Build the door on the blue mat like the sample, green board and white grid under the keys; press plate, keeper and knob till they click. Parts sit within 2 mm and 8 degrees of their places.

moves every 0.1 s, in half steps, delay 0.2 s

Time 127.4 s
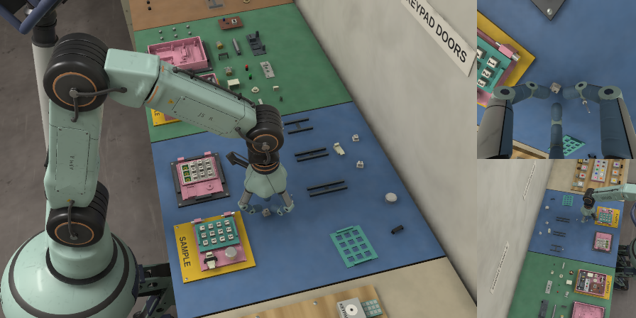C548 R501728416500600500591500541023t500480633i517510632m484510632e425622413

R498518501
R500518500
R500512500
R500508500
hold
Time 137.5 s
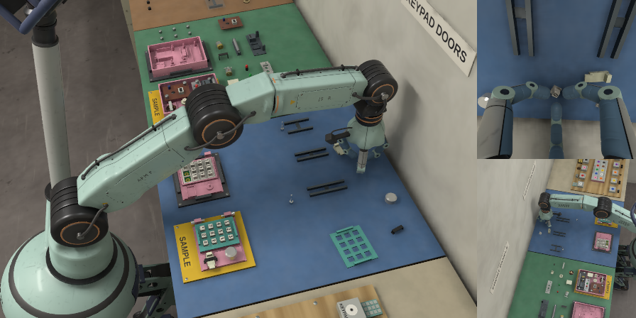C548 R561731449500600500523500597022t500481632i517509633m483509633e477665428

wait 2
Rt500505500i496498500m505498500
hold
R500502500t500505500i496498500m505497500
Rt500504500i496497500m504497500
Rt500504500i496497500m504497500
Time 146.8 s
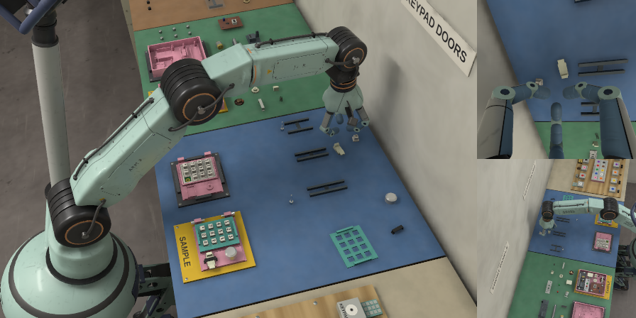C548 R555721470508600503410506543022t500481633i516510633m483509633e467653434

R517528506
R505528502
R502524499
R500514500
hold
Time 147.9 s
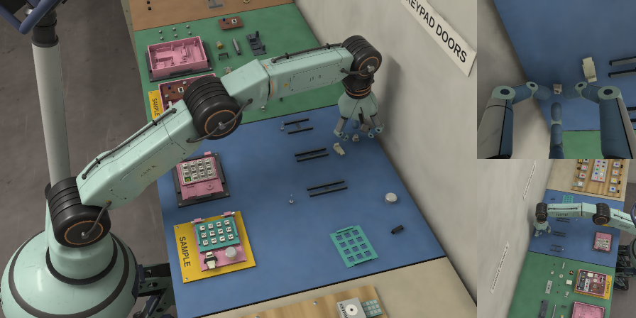C548 R563728471510599504418506557022t500481633i516510633m483509633e476668437

R500516500503526501500
R500510500
R500508500
R500504500
R500502500
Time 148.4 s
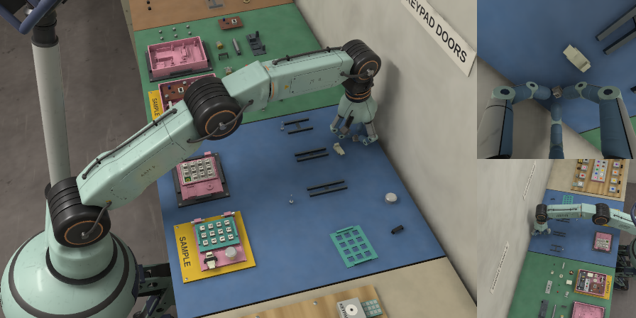C548 R563731472510599503447502585022t500481633i516510633m483509633e476668437

hold
hold
Rt500506500i495497500m505498500
hold
Rt500505500m505497500
Rt500504500i495497500m505497500
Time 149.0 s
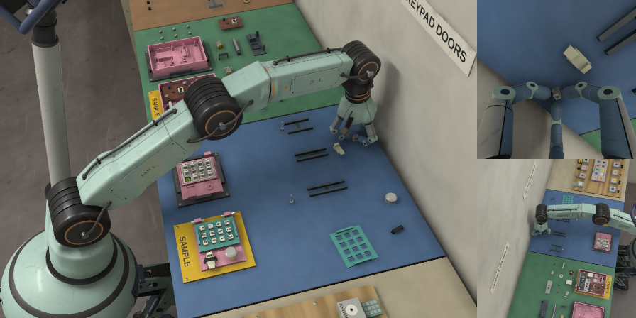C548 R563732472510599503447503585020t500482633i516509633m484509633e476668437

Rt500504500i495497500m505497500
Rt500504500i495497500m505497500
Rt500501499i498499498m502499498
Rt500503497i496498496m505497495
Rt500505495i494496494m508495493
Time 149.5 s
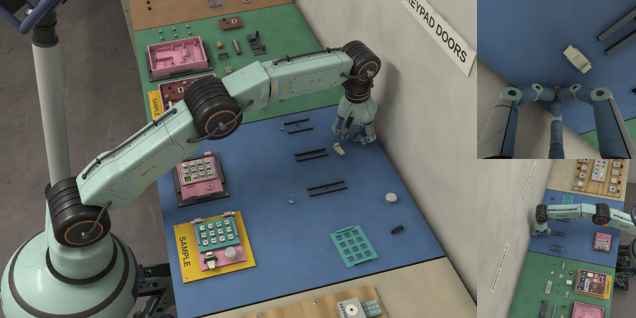C548 R563732472510599503447503585007t500488634i509506634m490506634e476668437

Rt500506495i493496494m508495493
Ri493496495
R500490500t500506496
R500480500
R497468499
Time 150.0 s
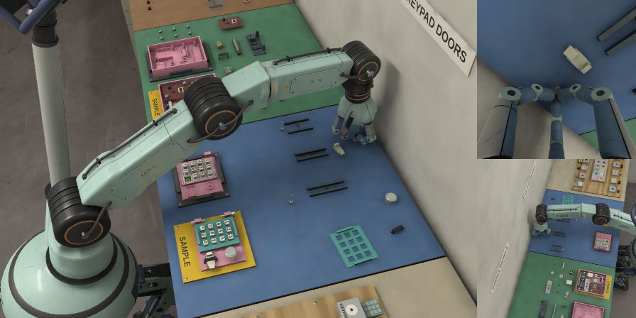C548 R563732472510599503447503585007t500488633i509506633m490506633e476668437

R495460498
R476460493501498502500
R454466487499498503500
R424478478498496501500
R398492472499496503500
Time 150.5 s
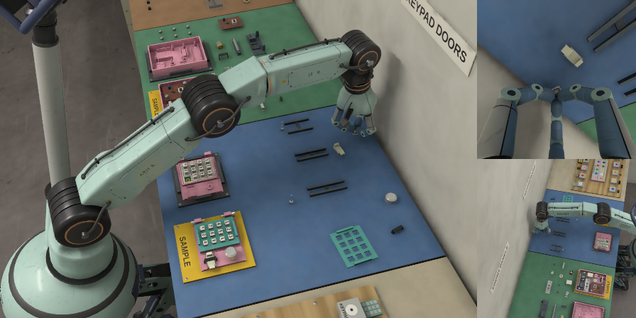C548 R561723471510599504447502585007t500488633i509506633m490506633e474664437

R381498468497494504500
R375500465497494504500
R375502465498494505500
R375502465497494506500
R376502466497494506500
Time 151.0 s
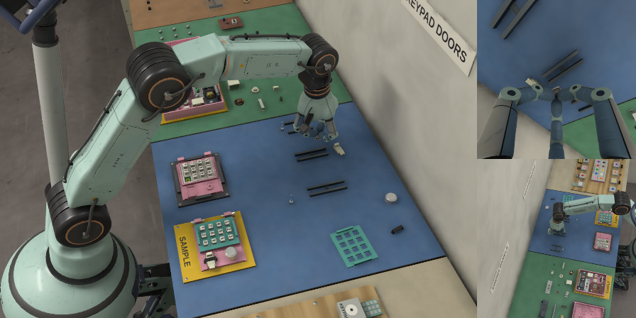C548 R533720464508600503443502582007t500488633i509506633m490506633e451637427

R373500465498494505500
R375500465498494505500
R378502465497494506500
R375502465497494506500i494496496m508494493
R372500464497494506500
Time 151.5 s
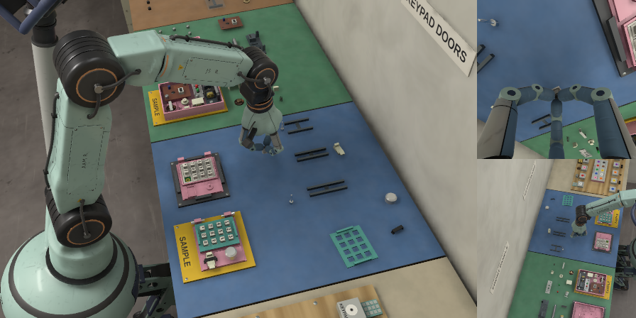C548 R500720454506600502438502579007t500488633i509506633m490506633e426623415

R376500466497494506500
R381500468498494505500
R402500472498494505500
R421502478
R452508488498498505500
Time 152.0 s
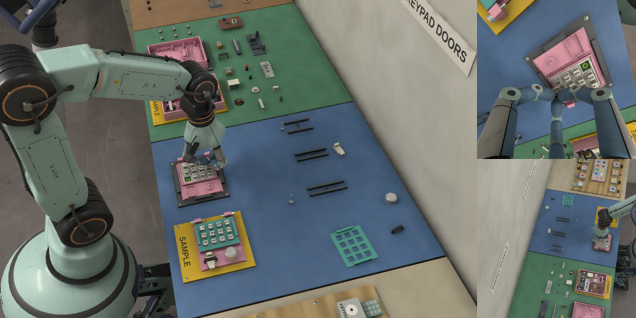C548 R466721445503600501434501575007t500488633i509506633m490506633e401619400

R479514496
R495518498
R499518498
R500512500
hold
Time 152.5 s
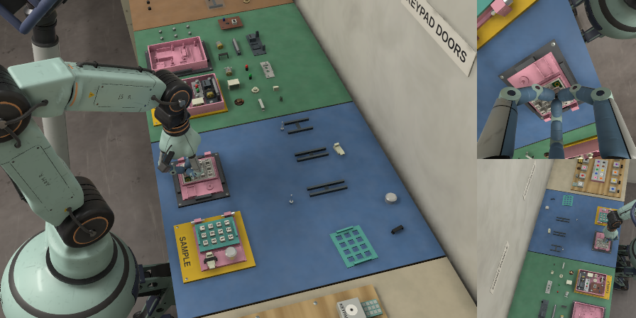C548 R454723442500600500432500574007t500488633i509506633m490506633e394619393

hold
hold
R500506500503498498500
R502514499507496496500
R502514499
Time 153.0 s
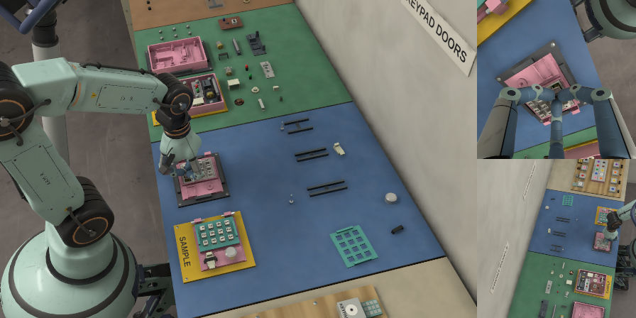C548 R454725442500600500432500574007t500488633i509506633m490506633e395619394

R500512500
R500508500502500499500t500506495m508493492
hold
hold
hold
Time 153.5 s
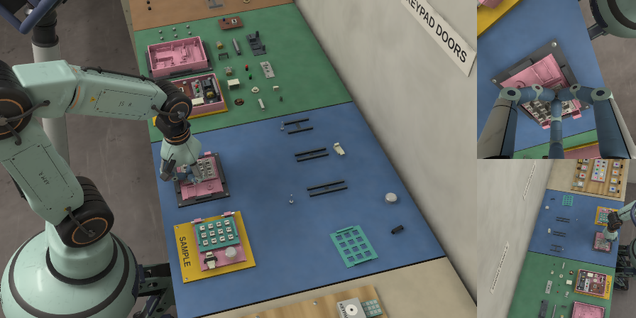C548 R454728442502600504431498572007t500488633i510506633m490505633e395619395

hold
hold
hold
hold
hold
Rm508495494
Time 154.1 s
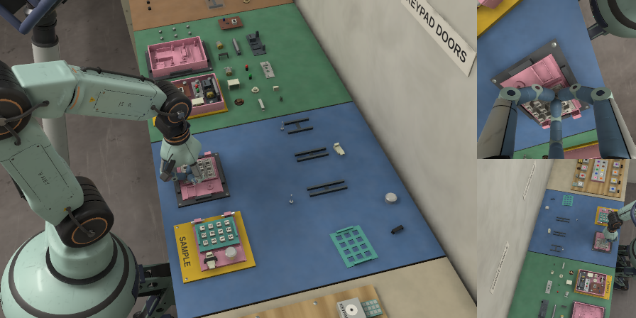C548 R454728442502600504431498572007t500488633i510505633m490505633e394619395

hold
hold
hold
hold
hold
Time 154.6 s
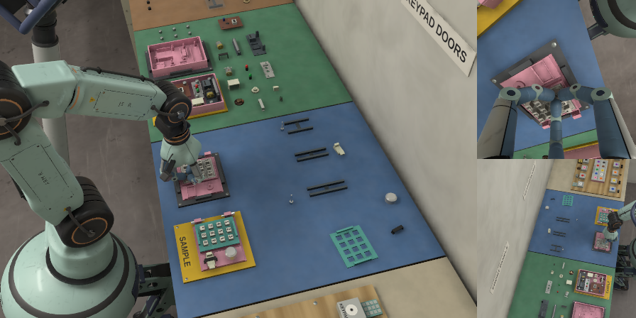C548 R454728442502600504431498572007t500488633i510505633m490505633e394619395

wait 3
Rt500504497i496498497m505497496
R500498500t500501500i499500500m501499500
R500496500t500498500i502501500m498501500
R500492500t500496500i504502500m496502500
R500484500t500492500i508504500m493504500
R500476500t500484500i515509500m485509500
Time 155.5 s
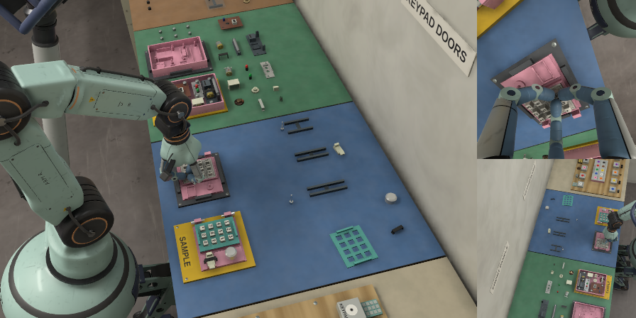C548 R454728442502600504431498572008t500488633i510506634m490505633e394619395

R500476500t500486500i513508499
R500478500i508505499
R500486500m497503500
hold
hold
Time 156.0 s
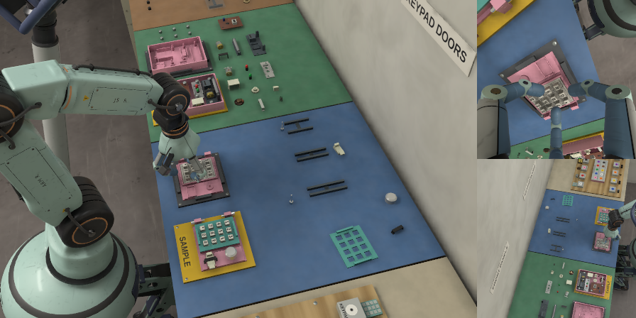C548 R454722442502600504431499572042t500471633i525514633m475514633e391620392

R500498500t500497502i507504506m493504506
R500494500t500491510i517510514m483510514
R505494497500504500500t500475513i524514512m475514512
R516498491500510500500t500471510i523513507m477513507
R541500475499526503500
R565500461499544503500
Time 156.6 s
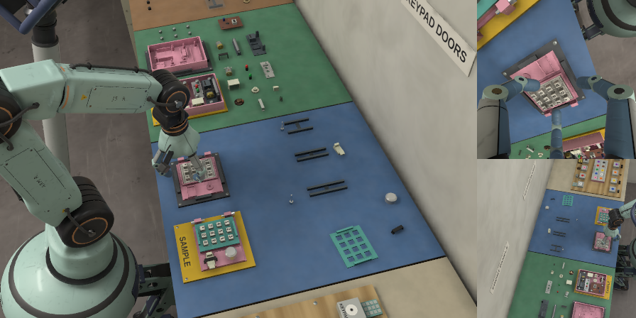C548 R455721442502600504432499573075t500459642i541524645m459524645e391620392

R588500449499558503500t500496500
R603500438498568501500t500498500
R610500434498572501500
R611500431498574501500
R611502431498576501500
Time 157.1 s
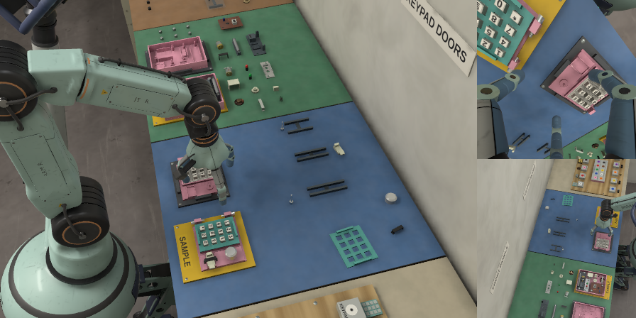C548 R473720430501600503469497595112t500436647i555532647m445532647e399618406

R612502433498576501500
R612500433498574501500
R612500433498574501500
R612500433498576501500
R610500434498574501500
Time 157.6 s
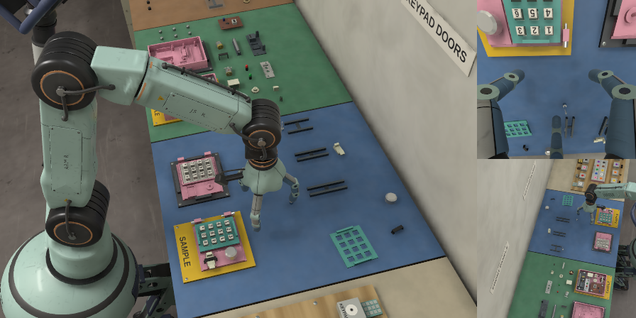C548 R503721412500600502537498593112t500436647i555532647m445532647e424622413

R606500436497572499500
R600502442497568499500
R579502453497554499500
R555504467497536499500
R530510483499520498500
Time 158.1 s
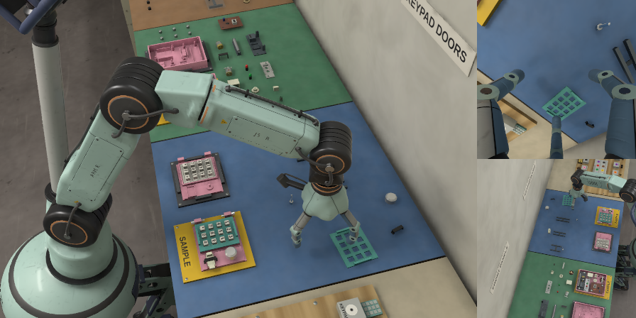C548 R532721394499600501588500548112t500436647i555532647m445532647e450634407

R515520494
R504522500499502498500
R500520500
R500512500
hold
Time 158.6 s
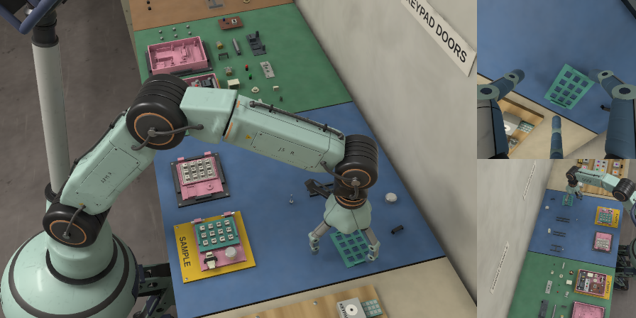C548 R540724389500600500595500531112t500436647i555532647m445532647e458639405

hold
R498500501
R498502501
R500510500
R500520500
R500520500
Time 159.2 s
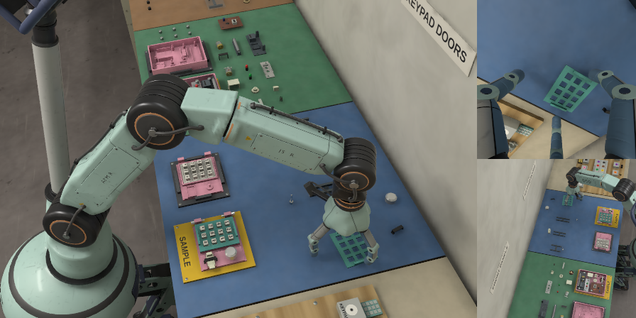C548 R540726389500600500595500531112t500436647i555532647m445532647e458640405

R500516500
R500510500
R500506500
hold
hold
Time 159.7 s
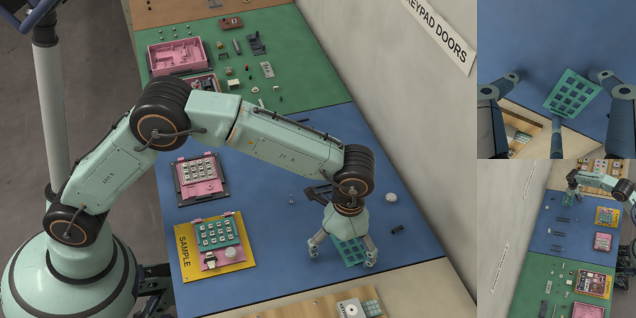C548 R540730389500600500595500531112t500436647i555532647m445532647e459640405

hold
Ri494497501m506497501
hold
Ri494497501m506497501
Ri494497501m505496501
Rm505496501
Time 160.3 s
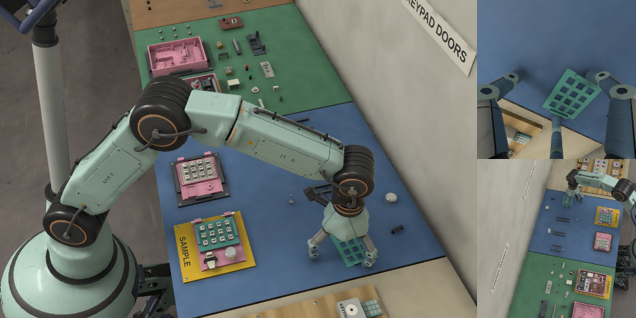C548 R540730389500600500595500531106t500436647i551529647m448530647e459640405

Ri495498500m505497500
hold
Rm505499500
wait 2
R500490500
R500480500
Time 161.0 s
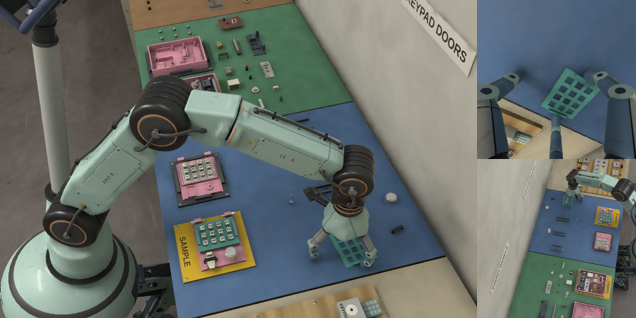C548 R540730389500600500595500531104t500436647i550528648m448528648e459640405

R498468501
R495462503501498502500
R484466511500492500500
R467474523500482500500
R444486538500470500500
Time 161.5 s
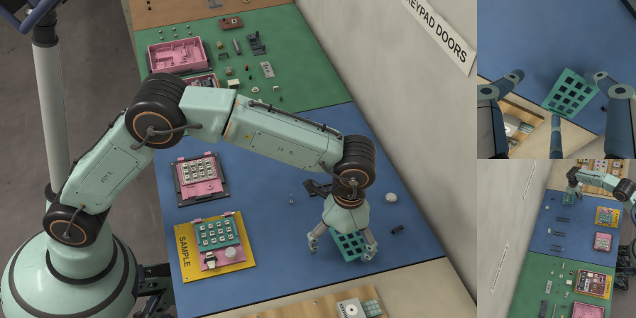C548 R539723389500600500595500532104t500436647i550528648m448528648e457639405

R424494549500458500500
R412498556500454500500
R406500562500450500500
R407500563501450502500
R406500562501450502500
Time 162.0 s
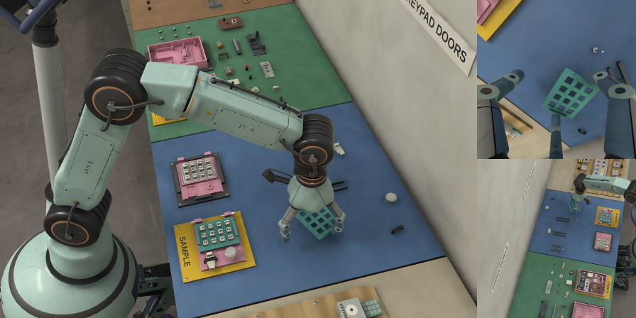C548 R521721402501600500578500562104t500436647i550528648m448528648e441629410

R406500562501450502500
R408500561501450502500
R406500562501450502500
R406498562500450500500
R404498563501450502500
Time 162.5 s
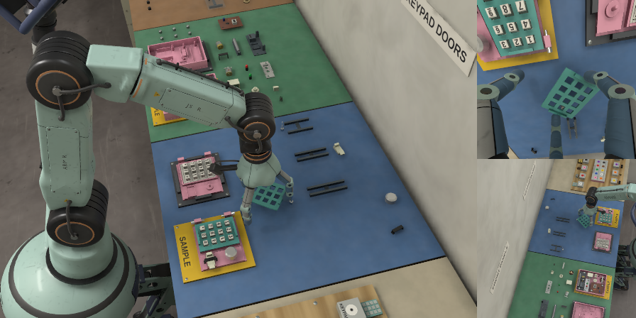C548 R495721419500600500541500591104t500436647i550528648m448528648e419621413

R408500561501450502500
R412500560501452502500
R417498556501456502500
R431500545501464502500
R452500534501474502500
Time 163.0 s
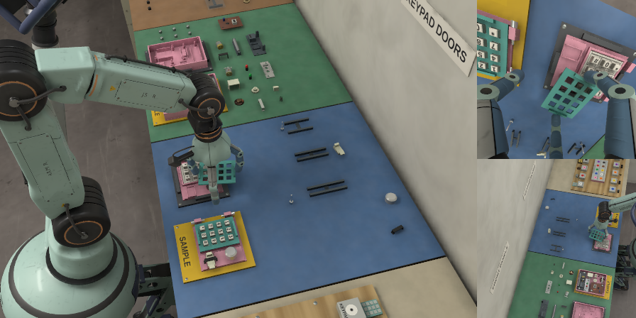C548 R470721435501600500495501600104t500436647i550528648m449528648e400618405

R475500521501486502500
R491502509501494502500
R499508503
R500512500
hold
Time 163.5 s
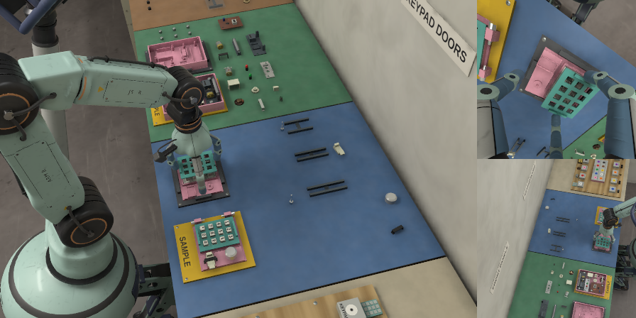C548 R461721442500600500478500597104t500436647i550528648m448528648e397619398

hold
hold
R499504498503500501500
R501508497505500502500
R501510497
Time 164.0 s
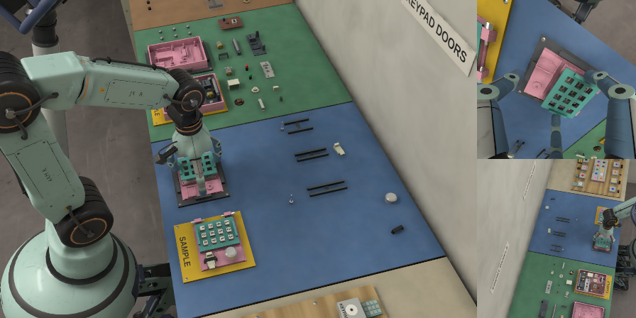C548 R461723442500600500478500598104t500436647i550528648m448528648e398619398

R500510500
R500510500
R500508500
R500506500
R500504500
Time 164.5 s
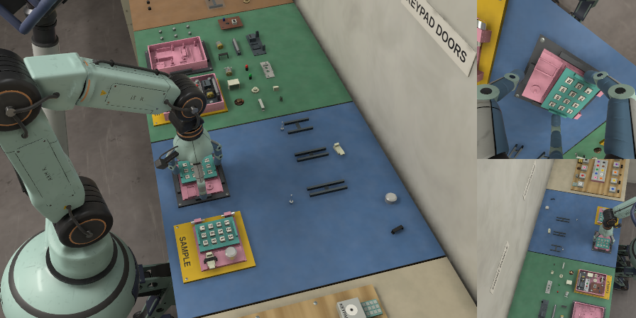C548 R461725441499600502478498597104t500436647i550528648m448528648e398619399

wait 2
Ri497499500m504499500
Ri499500500m501500500
Rt500499500i501501500m499501500
Rt500496500i503502500m497502500
Ri503502500m497502500
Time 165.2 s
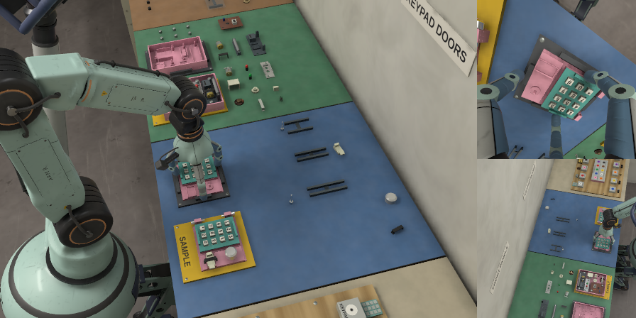C548 R461726441499600502478498597105t500436647i551528647m448528647e398619400

Ri504502500
Rt500500499i503503500m498502500
Rt500501500
Rt500502500i502502499m498502499
R500496500
R500492500
R500486500
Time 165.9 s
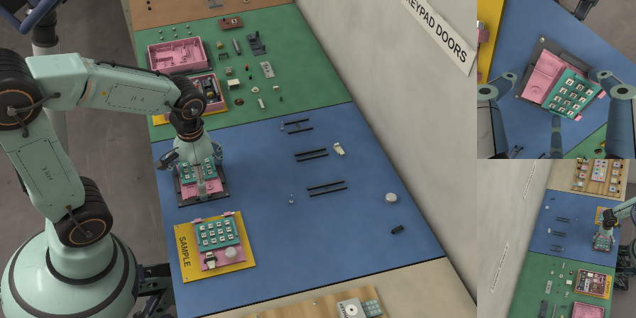C548 R461726441499600502478498597114t500433647i556532647m444532647e398619400

R500484500
R500488500
hold
hold
hold
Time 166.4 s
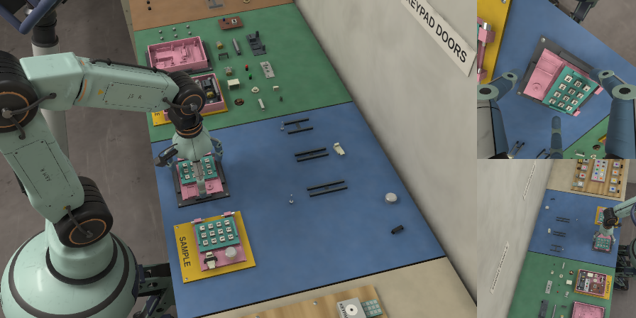C548 R461723441500600502478498597115t500434647i557532647m443532647e397619399

Rt500513500i490494500m510494500
R499502503
R499502503497500499500i490494500m510494500
R499502503t500504500i496498500m504498500
Rt500503500i497499500m503499500
R501502502498500501500i486493499m514493499
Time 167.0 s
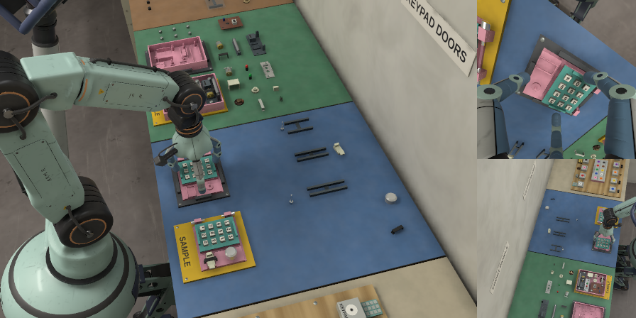C548 R461723441500600502478498598093t500446647i547527647m452527647e397619398

R501502502t500499500i498499500m502499500
R499502503t500501500
R498500501499500498500
Rt500501500
R500502500
